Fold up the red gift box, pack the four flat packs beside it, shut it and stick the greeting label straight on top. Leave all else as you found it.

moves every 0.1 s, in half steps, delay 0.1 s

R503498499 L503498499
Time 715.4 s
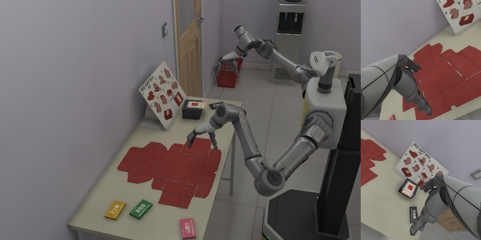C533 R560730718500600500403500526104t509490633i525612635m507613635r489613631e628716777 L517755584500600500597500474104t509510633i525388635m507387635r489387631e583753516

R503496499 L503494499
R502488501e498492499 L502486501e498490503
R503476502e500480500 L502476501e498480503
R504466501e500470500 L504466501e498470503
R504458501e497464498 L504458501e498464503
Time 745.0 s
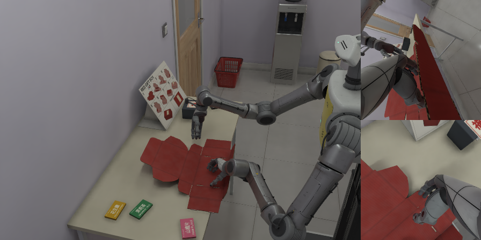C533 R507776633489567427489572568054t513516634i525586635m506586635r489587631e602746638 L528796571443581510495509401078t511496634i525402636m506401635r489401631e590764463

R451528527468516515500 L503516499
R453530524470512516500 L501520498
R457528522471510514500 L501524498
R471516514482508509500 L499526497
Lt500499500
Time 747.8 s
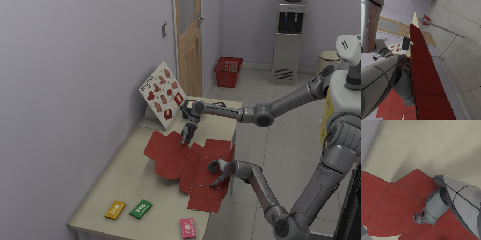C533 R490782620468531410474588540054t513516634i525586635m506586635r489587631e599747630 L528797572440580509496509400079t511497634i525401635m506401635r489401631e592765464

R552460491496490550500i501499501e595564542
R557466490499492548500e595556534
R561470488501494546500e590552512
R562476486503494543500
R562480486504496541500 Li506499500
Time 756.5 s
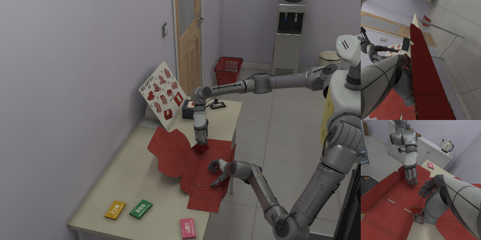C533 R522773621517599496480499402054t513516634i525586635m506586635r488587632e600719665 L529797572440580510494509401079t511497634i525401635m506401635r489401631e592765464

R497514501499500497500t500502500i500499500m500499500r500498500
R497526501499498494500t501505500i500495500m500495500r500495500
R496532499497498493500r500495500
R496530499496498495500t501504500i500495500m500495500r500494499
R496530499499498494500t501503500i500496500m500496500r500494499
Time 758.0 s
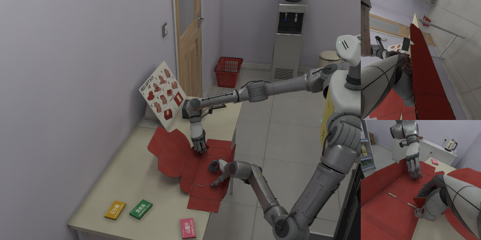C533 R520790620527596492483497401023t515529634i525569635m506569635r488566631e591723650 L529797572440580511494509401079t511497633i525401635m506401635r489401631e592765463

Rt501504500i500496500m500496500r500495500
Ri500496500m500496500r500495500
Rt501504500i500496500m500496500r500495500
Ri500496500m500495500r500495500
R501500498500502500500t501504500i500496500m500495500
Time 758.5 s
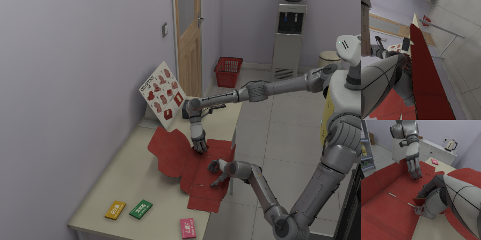C533 R520790620527596492483497401012t516535634i525562635m506562635r488558631e591723651 L529797572440580510495509401079t511497634i525401635m506401635r489401631e592765464

R506504494508508510500i500495500m500495500
R514506490514514522500t501504500i500495500m500495500
R521508487516514530500t500501500i500499500m501500500
R522512486514514533500t501512496i498495497m500498498r501497499
R521514487511512534500t503524490i497489494m500495496r501495498
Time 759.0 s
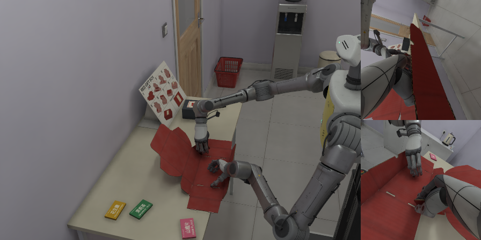C533 R522791618511599501474504403003t516538634i525557635m507557635r488556632e602728662 L529797572440580510494509401079t511497634i525401635m506401635r489401631e592765464

R519516489511512534500t504531485i497485492m499492495r500494497 Li503502501
R518518488509512533500t503529486
R516518487509514533500t503528487i497485493m499492496
R513518484509520530500t503527487
R510518485507522526500t502527487
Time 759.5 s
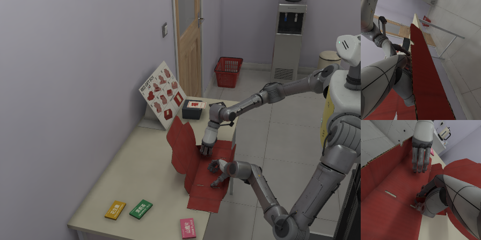C533 R525795615481597512461504408000t517542632i528553633m506556633r488555631e619737671 L529797572440580511494509401079t511497634i525401636m506401635r489401631e592765463

R507518486504516519500t503528487i493488494r501495498e534538492
R507518490502510511500t503528487 Li503501500
R505520496501504506500t503528487i494486493
R504524498t503528487 L499522497
Rt503528487 L500506500
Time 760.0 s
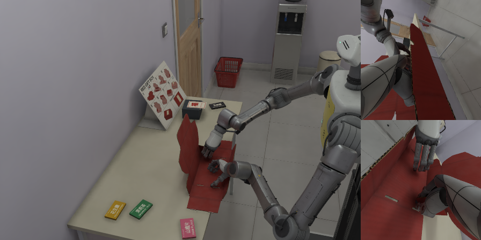C533 R526797614469594518452501412000t517542633i523553633m505555633r489555631e627745669 L529797572440579511494509401079t511497634i525401635m506401635r489401631e592765463

Rt503529486r500496498 L502484501499498494500
R503522502t503529486 L500452500499494490500i503502500
Rt503528486m500493497 L498424496499486483500t500502500i499500500
Rt503528486 L496412495498480477500t499504500i498499500
Rt503528486i498489495 L496416495497478476500i497499500
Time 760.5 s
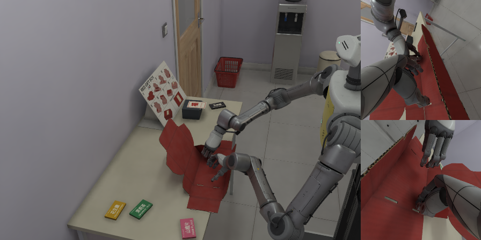C533 R525797613470594517452501412000t518543632i523550632m505550631r489551629e627745669 L529786571448585506502509400075t511493634i527402636m506401635r489401631e587763464

Rt503529486 L497446498497486483500
Rt503529486
Rt503529486i495491496m500496499 Lt500501499
Rt503529486
R508522503t503529486 L502498501
Rt503529486i494490496m500496498
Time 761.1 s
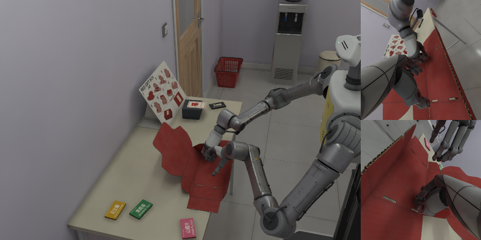C533 R525797613469594517452500412000t518544633i527549632m505549632r489551629e627745669 L528777570456590501511506401079t511497634i525401636m506401635r489401631e581759467

Rt503530486
Rt503530485 L499500502
Rt504531485i494490495
Rt504531484
Rt504531484
Rt504531484
R508518503t503527487i495493496m500499499r500503501 L502512501501502503500
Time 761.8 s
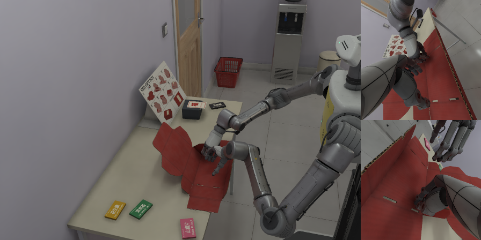C533 R525797613470594517452500412000t518544633i527548633m505549632r489551629e627745669 L528777570456590501511506401079t511497633i525401636m506401635r489401631e580759467

R508510506501498498500t500509495i497506500m500510501r500511502 L504532505501508510500
R507504507501496498500t498489500i500525504m501519503r500522502 L506548506502514516500
R503498507500492500500t497481501i501524503m501522503r500518501 L505554503502516516500
R503494507498488499500i501520502m501516502 L503554502502514516500
R504496508499484497500i500518500m501510500r500507500 L505554503502514516500
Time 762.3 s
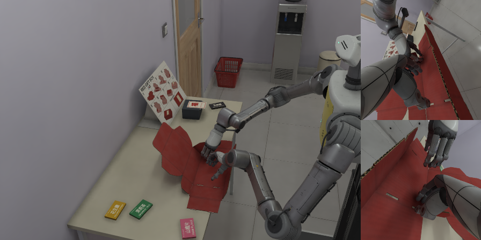C533 R526796615470594516456501410021t515531634i525567635m506570635r489571631e627743671 L528788572447585506501508400079t511497633i525401636m506401635r489401631e585762465

R505496511499482497500i500513500 L506546502501512513500
R505496511499482497500i500505500 L504536501
R505494511499482497500i500497500 L503530499
R505496511499480497500i500495500 L503528499502500501500
R501494510497484491500 L502524497i501500500
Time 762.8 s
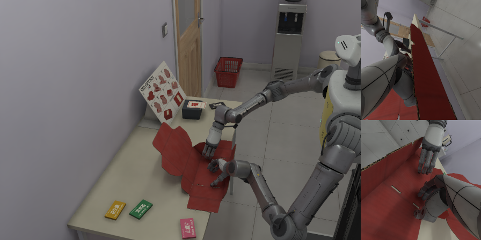C533 R527796617470595510471501404037t514525634i525579635m507577635r489577631e624736675 L529797573441580511493508401079t511497633i524402636m506401635r489401631e590764464

R492490509494488477500 L501526496
R483484508492492468500 Lt500499501i502499500
R480480508491492467500 Lt500498501i503499500
R480482508489494466500 Li504499500
R478484507490496464500
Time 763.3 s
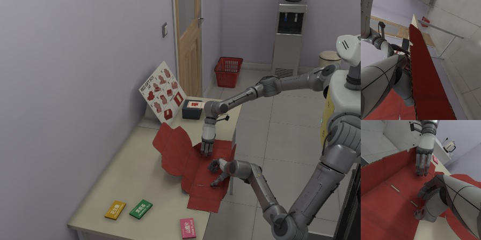C533 R525792620491600501482500402036t514525634i525577635m507577635r489577631e613728673 L529798573440579511493508401080t511498634i523402635m506401635r489401631e591765464

R477486506492496466500 Li505499500
R477488506492496466500 Li505498500
R483490503494498472500 Lt500497500
R491494499497500486500 Li505498500
Li505498501
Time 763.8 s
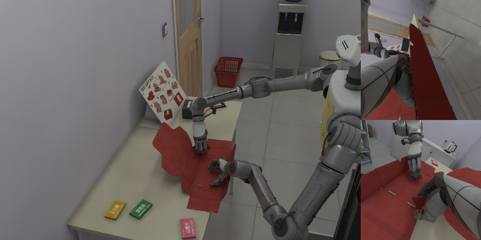C533 R521789620519598493484496401036t514525634i525577635m507577635r489577631e597722659 L529798573440579510493508401080t511497634i523402635m506401635r489401631e591765464

R501500503 Li506499501
hold
Rt500503500i500498500m500497500r500497500
Rt501504500i500496500m500496500r500495500 Lt500497501
Rt501504500m500496500
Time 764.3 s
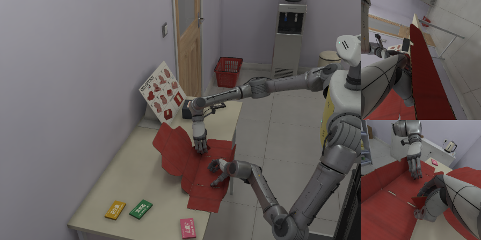C533 R521789621519598493484496401033t515526634i525576635m507575635r489575631e596721658 L529797573440579511493509401079t511497634i524402636m506401635r489401631e591765464

Rt501504500i500496500m500496500r500496500 Li506499500
Rt501503500i500496500m500496500r500496500
Rt501503500m500496500r500496500
Rt501503500i500496500m500496500r500496500 Li507498499
Rt501503500i500496500m500496500r500496500
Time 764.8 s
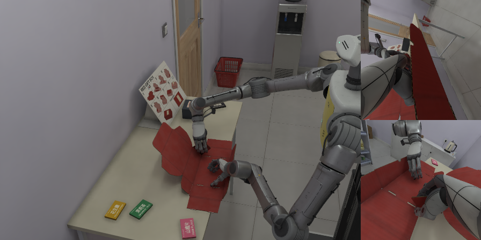C533 R521789621519598493484497401021t515532634i525570635m507569635r489568631e596721658 L529797573440579511494509401079t511497634i524402636m506401635r489401631e591765464

Rt501503500i500496500m500496500r500496500
Rt501503500i500496500m500496500r500495500
Rt501504500i500496500m500496500r500495500
Ri500496500m500495500r500495500 Li506499501
Rt501503500i500496500m500495500r500495500
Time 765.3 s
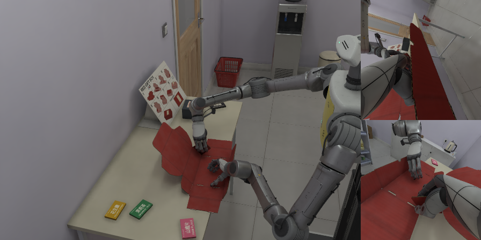C533 R521789621519598493484496401010t516537634i525563635m507562635r489561631e596721658 L529797573440579510494508401079t511497634i525401635m506401635r489401631e592765464

Rt501503500i500496500m500495500r500495500 Lt501497500
Rt501503500i500496500m500495500
Rt500501500i500495500r499500500
Ri500499500m499500500r500499500
Rt501515495i498494497m499496498r500497499
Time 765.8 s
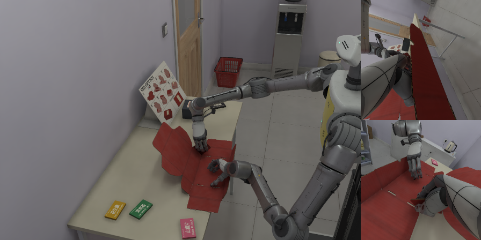C533 R521789621519598493484496401002t517539634i525557635m507556636r488558632e596721658 L529797572440579511494509401079t511497634i525401636m506401635r489401631e592765464

Rt503530487i497487493m499492495r500495498
Rt505537480i496482490m499488493r500493497
R501500498t504535481
R501500498501502498500t504535482i496482491m500487494r501493497
R505500496505506503500t504535482
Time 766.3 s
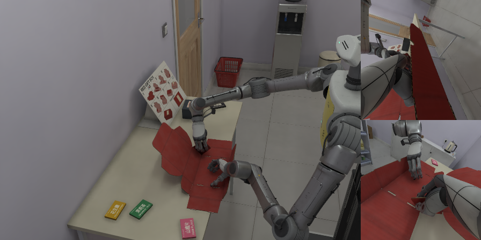C533 R521789620519598493484497401000t517543633i526555634m505556635r488556631e596721658 L529797572440579511494509401079t511497634i525401636m506401635r489401631e591765464

R511504491510510514500t504535482
R517508489513514523500t504534482i497480490m497488493r500494497 L501526498i506500500
R519510489513516528500t503534482
R519514489513516528500t503534482e559512549
R519516489512516529500t503534482r500495498
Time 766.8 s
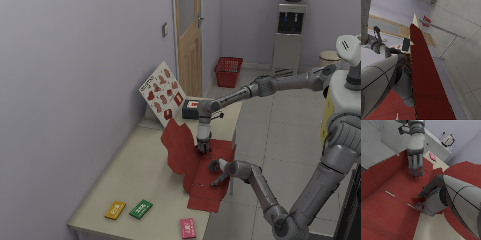C533 R523791618502600503473503404000t517543633i525556634m504556635r489555631e605724668 L529797573440579511494509401079t511497634i525401635m506401635r489401631e591765464

R518518488510516528500t503534482i496481490r500496498
R516518487510518528500t503534482
R513520484508518527500t503534482
R510520485506518523500t503534482i496480490r500497499
R509520487504516519500t502534482
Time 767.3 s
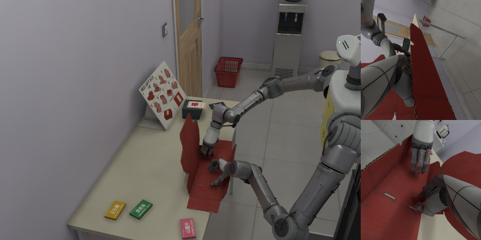C533 R526794615477596514458504409000t517543633i524556635m504555634r489554630e618731675 L529797573440579511494509401079t511497634i525401635m506401635r489401631e591765464

R507522490501512513500t502534482i496480489
R504524493501506506500t502534482
R502524497t502535482i495479489
R503524499t502535481m502490495 Lt501496501
R503524499t505536481i496481491m502491496r500498499
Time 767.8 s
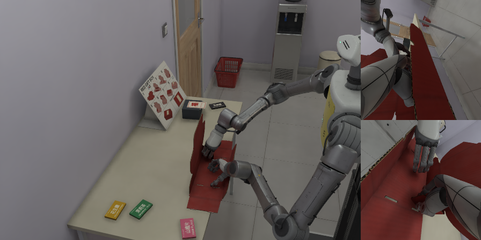C533 R526796613469593518451501413000t517542633i525556634m504554633r489553630e624739673 L529797573440579511494509401080t511497634i525402635m506401635r489401631e591765464

Rt505536481
Rt504536481i496481490
Rt504535481
Rt504535481 L501516496
Rt504536481 L501496496
Rt504536481 L499468497498496492500
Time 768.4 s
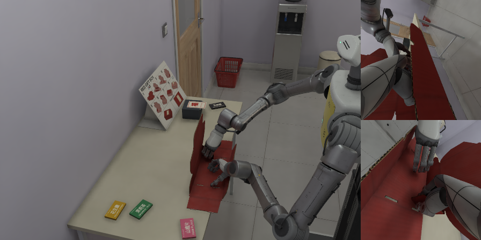C533 R526797613470594518451501413000t517542633i524556634m506554634r489553630e624739673 L529797572440580511494509401079t511496634i526400635m506401635r489401631e591765464

Rt505536481 L498438496498490484500t500500499
Rt505536481 L496418495497484479500t500502499i497500500
Rt504536481 L496410492498478474500t500503500i495500500
Rt504536481 L494428494497482479500i495501500
Rt505536481 L497464498498490489500t500501500
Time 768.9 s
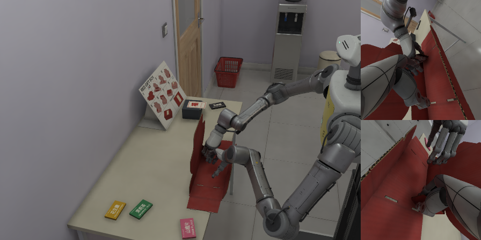C533 R526797614470594518451501413000t517542633i524556634m506554634r489553630e625739673 L528780571453588503508508401079t511496634i527401636m506401635r489401631e583760466

Rt504536481 L498490499
Rt505536481
Rt504536481
Rt505536481
Rt505536481
Rt505536481 L498502499
Rt504536481
Rt504536481
Rt505536481
Rt505536481
Rt505536481 L499500494501498498500t500498500i500501500m500502500r500502500
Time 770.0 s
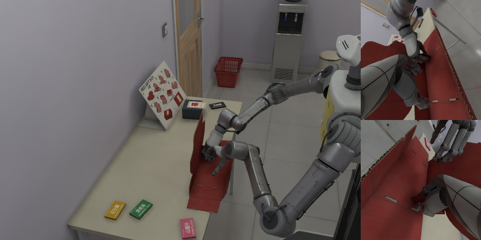C533 R526797613470594518451501413000t517542633i524556634m506554634r489553630e625739673 L528778570456590501511506401079t511496634i525402636m506401635r489401631e580758467

Rt504536481 L493494474506484484500t501495500i500505500m500505500r500505500
Rt504536481 L491490453509468468500t501492500i500508500m500508500r500509500
Rt504536481 L489488440511460462500t502490500i500510500m500510500r500510500
Rt505536481 L489486437511458462500t501496500i500505500m500505500r500505500
Rt505536481 L489488440511458462500t501496500i500504500m500504500r500504500
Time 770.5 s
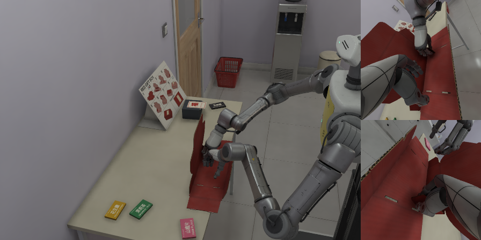C533 R526797613470594518451501413000t517542633i524556634m506554634r489553630e625739673 L527776560477597500536508407060t512487634i525411636m506411635r489411631e582759464

Rt505536481 L489488440511460462500t500493500i500504500
Rt505536481 L488488439509460461500t500500501i500501500r500501500
Rt504536481 L488488439509460461500t500498500i500502500m500502500
Rt505536481 L484494441511458462500t500502500i500499500m500501500
Rt505536481 L474502445511458462500
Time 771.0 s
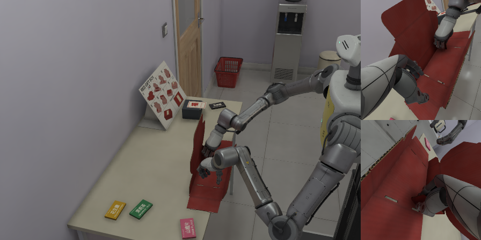C533 R526797613470594518451501413000t517542633i524556634m506554634r489553630e625739673 L526773544512599509569498428053t513484634i525415636m506414635r489413631e585759459

Rt505536481 L452520456512456465500t500501500m500499500
Rt504536481 L432538469511456469500
Rt505536481 L422546479511458473500
Rt505536481 L420544487508464477500
Rt505536481 L416542504504476486500
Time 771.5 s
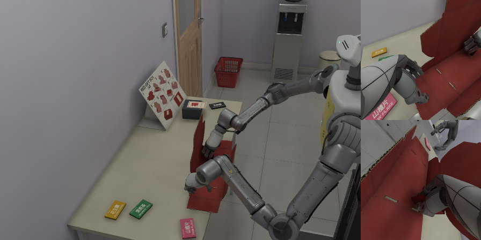C533 R526797613470594518451501413000t517542633i524556634m506554634r489553630e625739673 L511780535535589529589479459055t513484634i525414636m506414635r489413631e585760461

Rt505536481 L421538522501488496500
Rt505536481 L459526543500494500500
R503522499498500499500t505536481 L503510560
Rt505536481 L524504564501500503500
Rt505536481 L530504556
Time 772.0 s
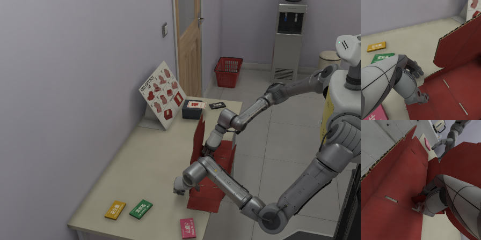C533 R526797613469593518451501413000t517542633i524556634m506554634r489553630e625739673 L501787545537586534591474466055t513484634i525414636m506414635r489413631e578758472

Rt504536481 L540512519495500511500
Rt505536481 L552516484487498523500
R504522498t505536481 L562516479483500529500
Rt504536481 L564514497482502531500i500502500
Rt505536481 L563512521482502531500
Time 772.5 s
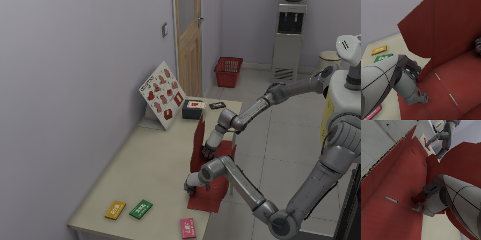C533 R526797613469593518451501413000t517542633i524556634m506554634r489553630e625739673 L513790547521594526594488468056t513484634i525412636m506413635r489413631e588765471

Rt505536481 L557510538483504532500
Rt505536481 L545508552482506534500i500503500
Rt504536481 L530508559484508535500i500504500
Rt504536481 L513508567488510535500
Rt504536481 L500510572494512534500
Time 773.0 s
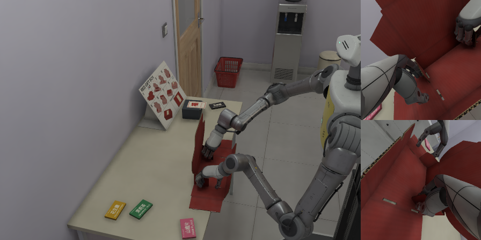C533 R526797613469593518451501413000t517543633i524556635m506554634r489552629e625739673 L523792557491599511593513466053t513485634i523417635m506413635r489413631e600772475

Rt504536481 L492510577500512529500i502498500
Rt504535481 L485510569505510525500i502497500
Rt504535481 L487508544504508515500i500498500
Rt504535481
Rt504535481 L507496476499498490500m501497500
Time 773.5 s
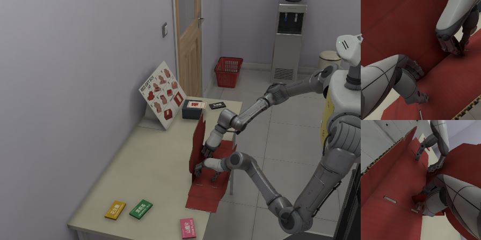C533 R525797613469593518451500413000t517543633i524557635m506554634r489552629e625739673 L520794573471595513586532459053t513485634i525415636m506416635r489413631e603775484

Rt504535481r500499500 L516490441498492477500
Rt504535481 L515484423497492476500
Rt504535481 L509480422495496482500m500499500
Rt504535481r500498499 L494470422496500499500m499500500
Rt504535481 L484462427497502512500m500501500e498484434
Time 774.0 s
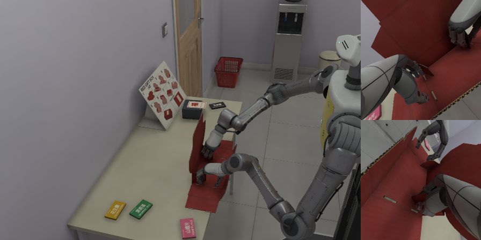C533 R525797613469593518451500413000t517543633i524557635m506554634r489552629e625740673 L523790557484598511591519462055t513485634i525414636m507413635r489413631e603774476

Rt504535481 L488472453498502511500m500501500
Rt504535481 L495490482
Rt504535481 L499500497499500502500
Rt504535481
Rt504535481 L500500500
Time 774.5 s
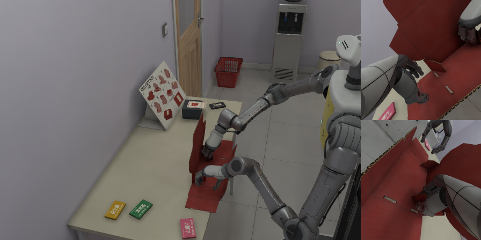C533 R525797613469593518451500413000t517543633i524557635m506554634r489551629e625739673 L521786549477597510589525461054t513485634i525414636m507414635r489413631e603772467

Rt504535481 L503500495500502500500
Rt504535481 L516506472499516497500
Rt504535481 L534510448496528495500
Rt504535481 L549510448497534493500
Rt504535481 L555510465497536493500
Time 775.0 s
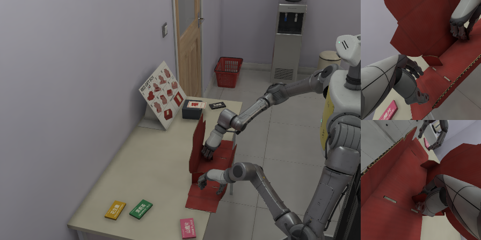C533 R525797613469593518451500413000t517543633i524557635m506554634r489551629e625739673 L525787542481598511583522449054t513485634i525414636m507414635r489413631e605769457

Rt504535481 L558510488497536493500
Rt504535481 L555508511496534495500
Rt504535481 L538510537498532496500
Rt504535481 L516508556499532497500
Rt504535481 L494498549501538498500
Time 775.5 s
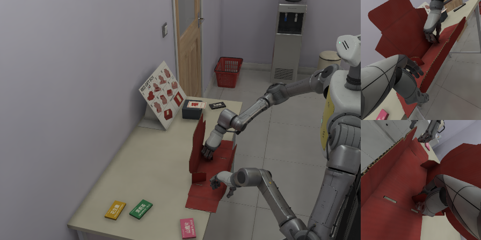C533 R525797613469593518451500413000t517543633i524557635m506554634r489551629e625739673 L538790544488598513564518425054t513485634i525414636m507414635r489413631e604761443

Rt504535481 L477488531501546498500
Rt504535481 L474482521501550498500
Rt504535481 L478482522501550498500
Rt504535481 L482482527501550498500
Rt504535481 L486484532501548498500
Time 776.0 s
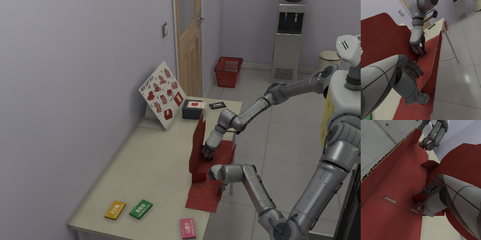C533 R525797613469593518451500413000t517543633i524557635m506554634r489551629e625739673 L534787552495599516527517405056t513486634i525414636m507414635r489413631e582746442

Rt504535481 L486490543501536498500t500498500
Rt504535481 L483496554501522498500
Rt504535481 L493506565501516498500t501497500
Rt504535481 L507514565500512500500
Rt504535481 L525518560500510500500t501496500
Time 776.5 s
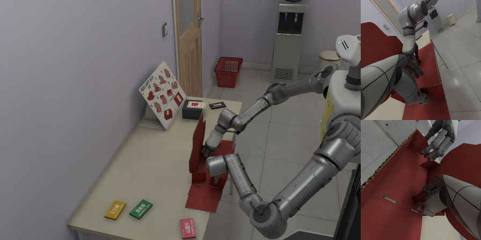C533 R525797613469593518451500413000t517543633i524557635m506554634r489551629e625739673 L531787566500599517502517401056t513486634i525414636m507414635r489413631e566736452

Rt504535481 L538518552502508501500
Rt504535481 L549520538502508501500
Rt504535481 L553520526500508500500t500498499
Rt504535481 L537514513500506500500
Rt504535481 L512504501
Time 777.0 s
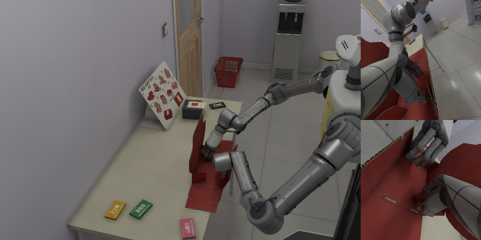C533 R525797613469593518451500413000t517543633i524557635m506554634r489551629e625739673 L542792576501599517493517402053t513483634i525414636m507414635r489413631e566742461

Rt504535481 L472488481501494498500
Rt504535481 L440474460501486498500
Rt504535481 L436466445502474501500t500501501
Rt504535481 L453468437504464501500t500502501
Rt504535481 L472472433508454503500
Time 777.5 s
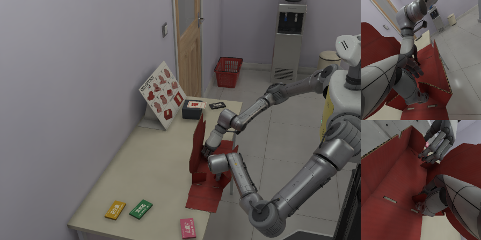C533 R525797613469593518451500413000t517543633i524557635m506554634r489551629e625739673 L532787567498598518507518402053t513483634i525414636m507414635r489413631e567739455

Rt504535481 L488478432509446504500
Rt504535481 L499484430511444505500
Rt504535481 L505492431513446506500
Rt504535481 L512502443513450509500
Rt504535481 L516510458512454511500
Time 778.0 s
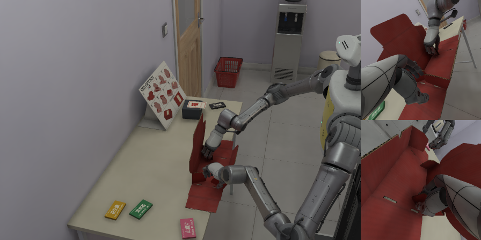C533 R525797613469593518451500413000t517543633i524557635m506554634r489551629e625739673 L529782549485596525550529419054t513484634i525414636m507414635r489413631e589751441

Rt504535481 L521518473511460512500
Rt504535481 L524524482508466513500
Rt504535481 L526526486508468513500
Rt504535481 L527528489510468514500
Rt504535481 L527528489510468514500
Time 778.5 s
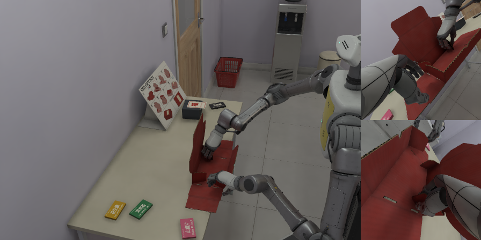C533 R525797613469593518451500413000t517543633i524557635m506554634r489551629e625739673 L534787543467591527570543443054t513484634i525414636m507414635r489413631e620770449

Rt504535481 L525526488508470513500
Rt504535481 L516516494504480508500
Rt504535481
Rt504535481 L500502500
Rt504535481
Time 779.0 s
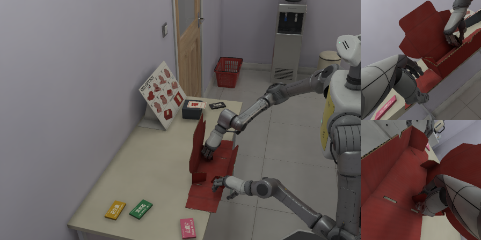C533 R525797613469593517451500413000t517543633i524557635m506554634r489551629e625739673 L537791541456587524576550458054t513484634i525414636m507414635r489413631e644778463

R507524500502500497500t504535481
R507522500508500503500t504535481
R508524498514498507500t504535481
R509524497518498509500t504535481
R509524497519498511500t504535481
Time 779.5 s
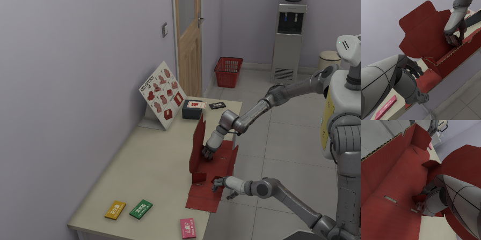C533 R526796613464590523451504413000t517543633i524557635m506554634r489551629e626741672 L537791540456587524576550458054t513484634i525414636m507414635r489413631e644778464

R509524497519498511500t504535481
R509524497519498511500t505536481
R509524497521498512500t505536481
R508524498521498509500t505537481
R507522500514498504500t505537480
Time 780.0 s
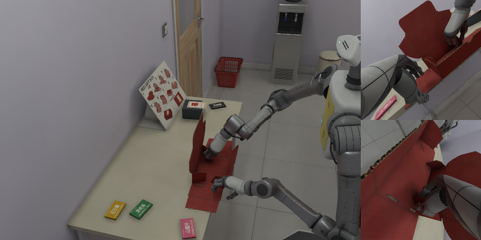C533 R526796612454581537451511413000t517541634i524556634m506552634r489550629e628747669 L537791540456587524576550458054t513484634i525414636m507414635r489413631e644778464

Rt505537480
R508522503t505538480
Rt505538480
Rt504535482i497483492m499494496r500500501 L497494501
Rt503528488i498487495m500496497r500502501 L479462510502496504500
Rt502523491i498490496m500498498 L457432522503490509500
